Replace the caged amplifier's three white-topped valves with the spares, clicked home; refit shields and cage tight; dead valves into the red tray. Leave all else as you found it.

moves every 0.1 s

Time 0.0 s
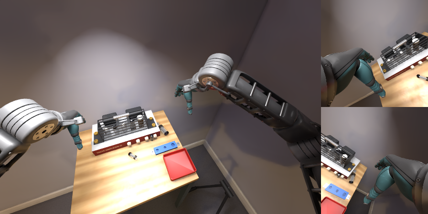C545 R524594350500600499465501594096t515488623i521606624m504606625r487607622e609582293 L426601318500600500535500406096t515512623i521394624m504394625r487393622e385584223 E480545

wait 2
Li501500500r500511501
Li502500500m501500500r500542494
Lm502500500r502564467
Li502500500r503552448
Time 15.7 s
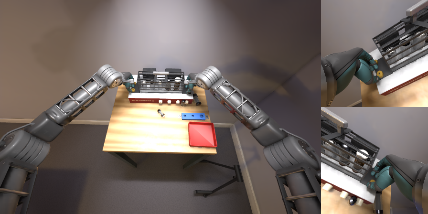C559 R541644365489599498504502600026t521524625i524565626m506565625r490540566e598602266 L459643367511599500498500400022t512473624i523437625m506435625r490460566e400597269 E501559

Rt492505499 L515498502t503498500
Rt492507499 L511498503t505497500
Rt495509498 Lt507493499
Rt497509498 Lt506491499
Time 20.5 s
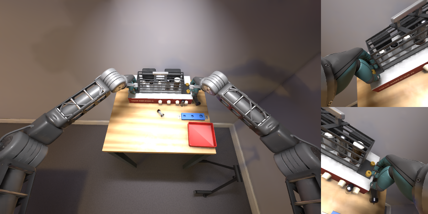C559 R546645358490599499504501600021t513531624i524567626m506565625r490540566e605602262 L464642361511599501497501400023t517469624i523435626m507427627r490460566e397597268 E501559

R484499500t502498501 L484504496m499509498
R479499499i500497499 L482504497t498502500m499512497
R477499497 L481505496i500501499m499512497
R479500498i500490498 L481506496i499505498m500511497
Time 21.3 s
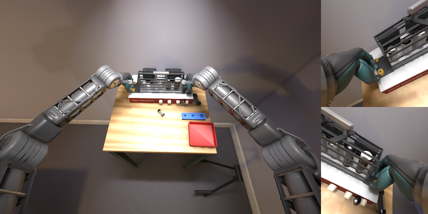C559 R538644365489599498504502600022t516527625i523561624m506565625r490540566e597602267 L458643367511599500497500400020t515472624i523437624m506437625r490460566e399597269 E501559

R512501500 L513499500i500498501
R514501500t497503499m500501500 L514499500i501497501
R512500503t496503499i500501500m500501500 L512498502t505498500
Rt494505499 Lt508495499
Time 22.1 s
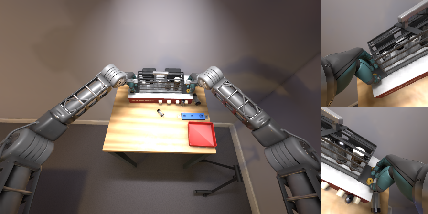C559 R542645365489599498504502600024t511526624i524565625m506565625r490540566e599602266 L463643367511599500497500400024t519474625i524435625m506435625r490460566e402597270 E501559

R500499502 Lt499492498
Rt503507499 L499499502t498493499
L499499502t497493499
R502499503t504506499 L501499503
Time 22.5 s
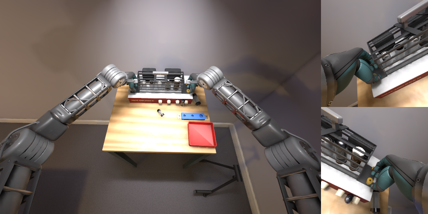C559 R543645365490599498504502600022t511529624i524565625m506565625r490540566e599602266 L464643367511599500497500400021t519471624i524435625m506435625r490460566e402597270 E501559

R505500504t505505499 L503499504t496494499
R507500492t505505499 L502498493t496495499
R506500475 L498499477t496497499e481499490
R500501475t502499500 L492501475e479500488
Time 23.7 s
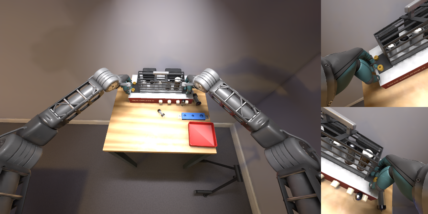C559 R538645363489599498504502600021t516529624i524562625m506567625r490540566e598602267 L457643365511599500498500400020t515471624i523435625m506437625r490460566e396596267 E501559

R509498510i500503501m500498500 L514497511i500501500
R511501500t499501500i500504501 L513499500i501498500
R514502500t496503500m500501501 L514499500
R516501504t495503500m500501500 L515498503t505498500
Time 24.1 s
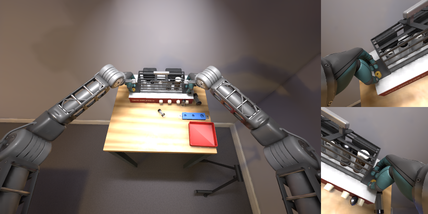C559 R540645365489599498504502600025t520525625i524565625m506565625r490540566e599601267 L461643367510599500498500400025t510476625i524436625m506435625r490460566e401596270 E501559

R516501505t493505499 L513498504t507495500i500499500
R514501492t493509498 L508499492t507491499
R508500476t496509498 L500499478t503492499
R499502474t501501500 L492502475t500498499
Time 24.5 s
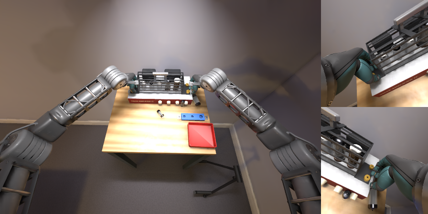C559 R545645361489599499504501600020t512530624i524565625m506566625r490540566e604602262 L464642364511599500498500400020t517470624i524435625m506435625r490460566e399597268 E501559

R491501488t502498500 L488502486t498501500
R485498500 L485504496
R480499499 L484505496m499510497
R479500497t501499500i501494499 L483505495t499501500m499511497
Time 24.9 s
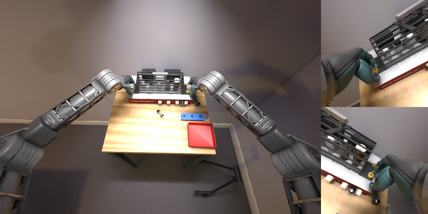C559 R542644359490599499504501600026t514529624i524573627m506566625r490540566e603603262 L460642361511599501497501400026t516471624i525429626m506430626r490460566e394598265 E501559

R482501497i500490498 L483506495m500509497e491496495
R488502508i499492498m500495499 L492506507i498510498m500501500
R495502520i499498499m500492498 L505503522i499510498m500497501
R505500520i500501501m500492498 L513499523i500503499
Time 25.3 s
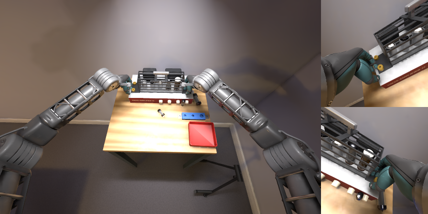C559 R537645363489599498504502600021t515528624i524563624m506566626r490540566e597603267 L457643365511599500498500400020t515472624i523436625m506437624r490460566e396597267 E501559

R510498510i500502501m500498500 L514497511i500499501m500498501
R511502501m500501500 L512499500
R513502501t497504500i500501500 L514499500t503497500
R514500505t497505500 L513498504t504496500
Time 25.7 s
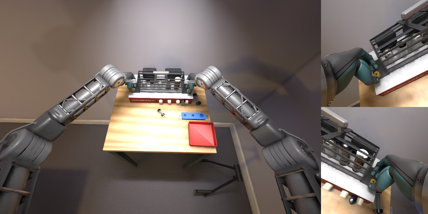C559 R541645365489599498504502600027t517523625i524565626m506565625r490540566e598602267 L462643367511599499497500400027t513477625i523435626m506435625r490460566e401597270 E501559

R513501505t497508499 L509498505t504493499
R509501491t499509499e514499492 L503499492t501492499
R506502474 L498500476
R500502474t501499500 L493502475t499499500
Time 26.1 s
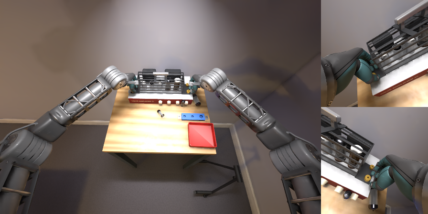C559 R545645361489599499504501600020t514531624i524565626m506565625r490540566e604602263 L464642364511599500498500400019t517469624i523435626m506435625r490460566e399597269 E501559

R492501488 L490501487t499502500
R484498499 L486503495m500508498
R480499499i500497499 L484504496t499502500m500510497
R477499498i501497499 L483505495m500511497
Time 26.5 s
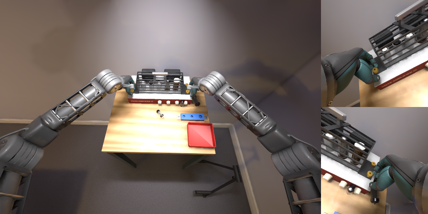C559 R544645359491600499505502600023t515529624i522568626m506565625r490540566e603603262 L460642361511599501497501400027t516471624i525430627m506428627r490460566e394598265 E501559

R474498499i501496499 L482505496i499506498m500511496
R476499508i503494499 L489505507i498510497m500508497
R488501520t500499500i501490498 L499504522i498513497m500499500e518495515
R493500519i501494499m501501501 L512499522i499507498m500496501
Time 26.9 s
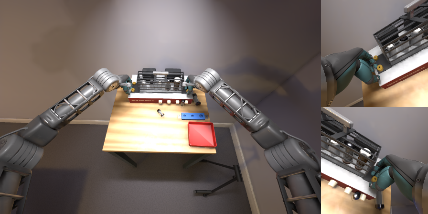C559 R538644363490599498504502600021t515529624i524564625m506566625r490540566e597602267 L457644365511599500498500400019t515472624i523436624m506439623r490460566e396597267 E501559

R506499510i500501500m501500500 L512496512i500501500m500495502
R512500500 L513499500i500498501
R515502500t498503499 L514500499i500497502
R513500503t495502499 L512499502t504497500
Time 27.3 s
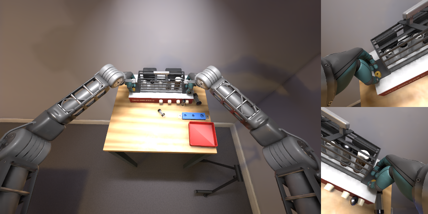C559 R540644365489599499504502600023t520528625i524564625m507566625r490540566e598602267 L461642367511599499498500400025t512476625i523437625m506435625r490460566e401596270 E501559

Rt491502499 Lt504494499i500499500
Lt502491499
Rt487505499 Lt501491499
Rt486505499 Lt500491498
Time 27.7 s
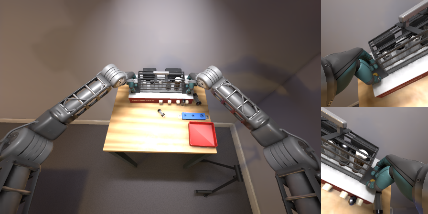C559 R541644365488599499504502600024t524526625i524565625m507566625r490540566e598602266 L463642367511599500497500400026t517476625i523435625m506435625r490460566e402596271 E501559

Rt484505499 Lt499491498
Rt482506498 Lt498491498
Rt481506497 Lt497491498
R508500500t480507497 Lt496491498
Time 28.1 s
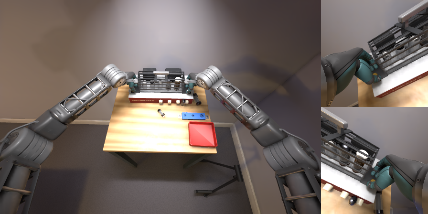C559 R540644365488599499504502600024t522526625i524565625m507566625r490540566e598602267 L463642367511599500497500400024t518474625i523435625m506435625r490460566e402596271 E501559

R507500495t479507496 Lt496490498
R504500493501503499500t484509496 Lt495490498
R496500494500510500500t500503499e500500500
R494502496500516500500t511497502
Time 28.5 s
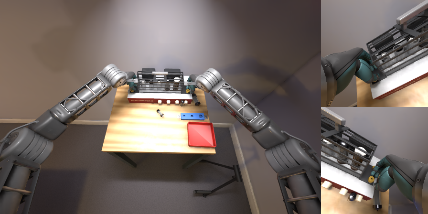C559 R541645362489599500510502599017t502533621i524565625m507566625r490540566e599603265 L464642368511599500497500400016t517466623i523435625m506435625r490460566e401596271 E501559

R497500499500519500500t513496503 Lt496500499
R499500500500519500500t509496502 Lt494502500
R499500500500519500500t504498501 Lt494503500
R498501500500516499500 Lt494504500
